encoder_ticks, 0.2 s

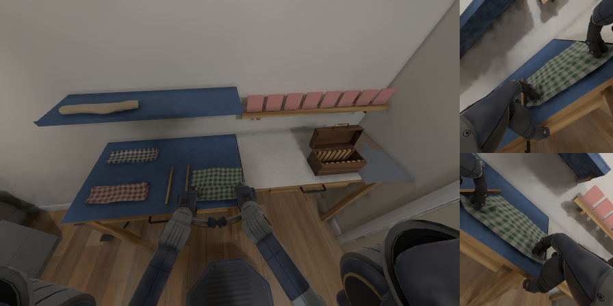R joints -6 -20 -23 114 -34 -48 33, 393 -79 807, 27 0 -96, 96 4 27, 57, tips 15 5 124, 24 75 126, 7 78 125, -10 40 66, -21 39 60. L joints -16 -22 -8 116 -26 -46 30, 393 112 806, 27 -2 -96, -96 3 -27, 65, tips 15 -4 125, 24 -79 126, 7 -87 126, -10 -40 66, -21 -39 59. Torso joints 584. Base. Head -6 49. Camera 108 -8 1443, 66 -7 -75, -10 -100 0
1980,1821,1790,3343,1660,1497,2428,57,15,5,124,24,75,126,7,78,125,-10,40,66,-21,39,60,1872,1795,1955,3368,1749,1528,2391,65,15,-4,125,24,-79,126,7,-87,126,-10,-40,66,-21,-39,59,584,0,0,2048,1983,2602

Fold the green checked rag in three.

1979,1804,1789,3342,1645,1513,2441,49,15,4,124,24,72,125,6,66,125,-10,41,66,-22,39,60,1864,1777,1955,3366,1727,1547,2415,58,15,-8,125,24,-78,125,7,-83,125,-10,-41,67,-21,-39,59,583,0,0,2048,1982,2602
